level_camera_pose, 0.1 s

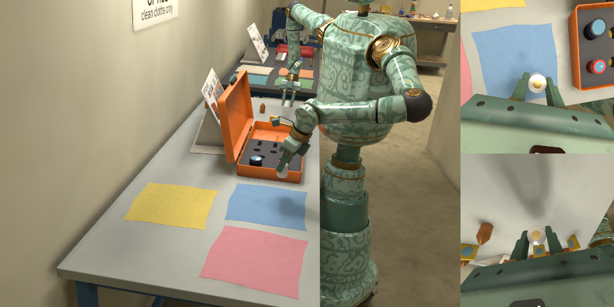R 334 662 2186, -14 89 -43, 96 1 -29, 33. L 203 600 1283, -29 94 18, 51 -1 86, 33. Base. Camera 726, 2 40 92, 100 -5 0
R583665796486589457596501471033 L551650571471594518551499586033 B500500500

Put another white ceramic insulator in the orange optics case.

R583664796489594467596501471023 L551650571471594518551499586000
